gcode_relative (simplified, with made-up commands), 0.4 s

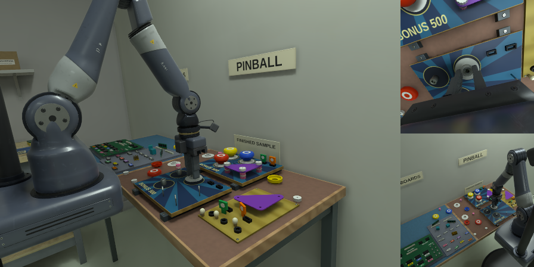R 394 -58 36, 0 0 -100, -1 -100 0, 25. Base. Camera 8 -665 312, 56 80 -21, 80 -59 -9

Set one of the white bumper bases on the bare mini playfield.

G91 G1 X0.4 Y-0.7 Z-7.1 A0.0 B0.0 C0.0 S0.0
